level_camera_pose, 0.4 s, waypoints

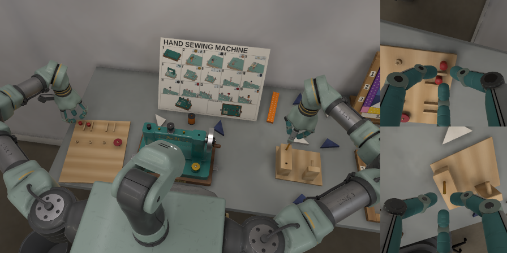R 366 889 570, 0 100 0, 45 0 -89, 22, tips 0 -19 146, 17 10 146, -16 9 146. L -442 982 716, 0 100 0, -58 0 81, 22, tips 0 19 146, 17 -10 147, -16 -9 147. Base. Camera 1047, 1 83 56, 100 -1 0
R591722393500600500545500411022t500500500i500500500m500500500 L389746429500600500442500581022t500500500i500500500m500500500 B500500500

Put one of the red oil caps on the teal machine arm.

R591722393500600501545501411022i499500500m501500500 L389746429500600500410500543022
